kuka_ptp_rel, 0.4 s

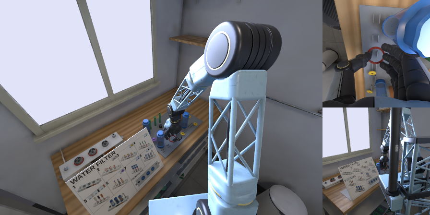R joints 5 24 13 127 -10 28 -23, 562 59 895, 2 1 -100, 78 63 2, 31, tips 0 -26 175, 30 22 177, 0 28 179, -30 22 177. Torso joints 476. Base. Camera 25 195 1637, 76 -8 -64, -10 -99 0

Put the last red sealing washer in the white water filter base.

PTP_REL {A1 0.05, A2 -0.20, A3 0.05, A4 0.03, A5 0.08, A6 0.15, A7 -0.08}
GRIP(16.1)
